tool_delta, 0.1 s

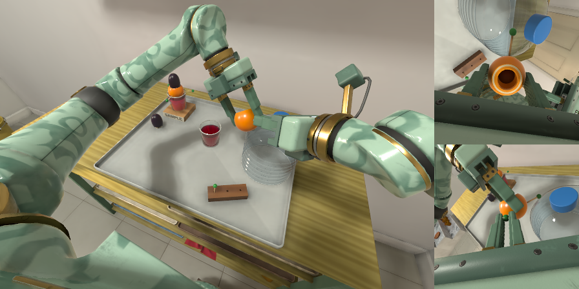R 94 235 277, -49 43 76, 87 31 38, 9. L 71 271 333, 47 78 -41, 66 -62 -43, 60. Base. Head 26 48. Camera 491, 0 74 67, 100 0 0

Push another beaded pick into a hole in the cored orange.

R500500499500500500515 L501499499500500499498
